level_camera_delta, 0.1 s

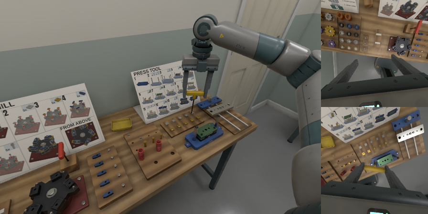R 148 345 542, 0 100 0, 100 0 -3, 77. L -501 293 64, 0 100 0, 68 0 74, 128. Base. Camera 1418, 0 61 79, 100 0 0

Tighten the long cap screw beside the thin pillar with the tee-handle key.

R501497500500500500490 L501500500500500500500 B500500500
